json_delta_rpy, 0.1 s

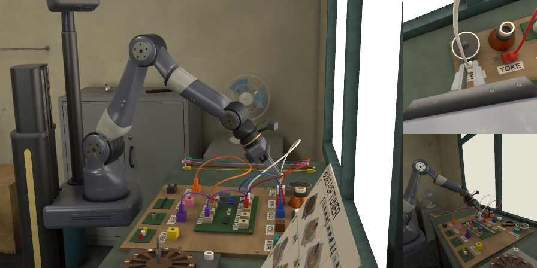R 612 -199 852, 58 -11 -81, -19 -98 0, 15. Base. Camera 334 -1702 1317, 3 98 -22, 100 -4 -2

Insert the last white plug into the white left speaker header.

{"arm": {"position": {"x": 0.3, "y": 0.7, "z": -2.4}, "rotation": {"roll": 0.2, "pitch": -0.2, "yaw": 0.0}, "grip": 0.00}}
